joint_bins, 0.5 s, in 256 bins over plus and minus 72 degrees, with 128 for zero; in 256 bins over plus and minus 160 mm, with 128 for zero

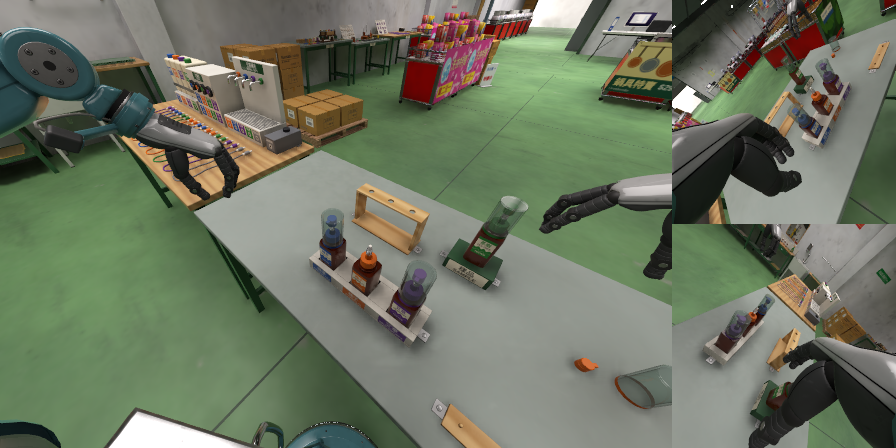R joints 125 78 -100 111 114 -69 -22, 441 -310 1093, 0 0 -100, 58 82 0, 96, tips 15 -12 123, 24 106 124, 6 106 125. L joints 111 78 -84 110 112 -71 -21, 444 309 1093, 0 0 -100, -57 82 0, 22, tips 15 -28 124, 24 -65 125, 6 -65 126. Torso joints 285. Base. Head 12 45. Camera 157 17 1343, 70 15 -70, 21 -98 0

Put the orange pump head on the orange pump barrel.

116 129 128 114 145 119 77 165 128 145 129 128 108 129 128 111 128 128 128 128 128 128 128 128 58 128 128 128 128 128 128 128 128 128 128 128 128 128 128 128
